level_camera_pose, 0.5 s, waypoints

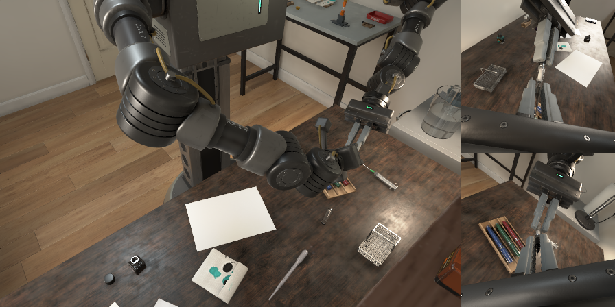R 275 531 526, 57 45 69, 76 -61 -23, 9. L 312 549 572, -51 43 -74, -79 10 60, 11. Base. Camera 707, 0 71 71, 100 0 0
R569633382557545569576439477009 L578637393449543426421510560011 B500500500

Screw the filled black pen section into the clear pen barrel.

R569633381557546569581486443000 L577637392449543426421510560000
